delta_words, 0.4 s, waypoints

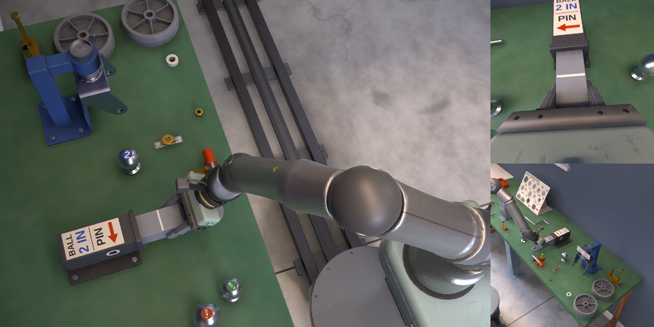R -96 1166 389, -66 72 -22, -32 0 95, 50. Base. Camera 1239, 5 91 41, 100 -6 0

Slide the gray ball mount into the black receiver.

R left 42 up 5 near 14 tipleft 1 close 10 B500500500
